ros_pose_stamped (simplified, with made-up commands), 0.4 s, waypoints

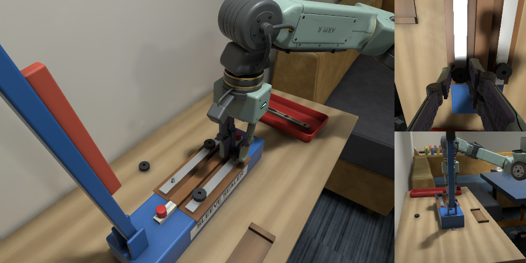R 631 108 103, 0 0 -100, 99 17 0, 24. Base. Camera 394 417 461, 58 -51 -63, -67 -74 -2
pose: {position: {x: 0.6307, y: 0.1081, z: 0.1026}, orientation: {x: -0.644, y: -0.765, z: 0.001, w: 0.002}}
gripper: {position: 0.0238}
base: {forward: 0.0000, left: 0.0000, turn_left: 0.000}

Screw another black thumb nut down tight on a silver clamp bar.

pose: {position: {x: 0.6306, y: 0.1080, z: 0.0937}, orientation: {x: -0.644, y: -0.765, z: -0.001, w: 0.001}}
gripper: {position: 0.0161}
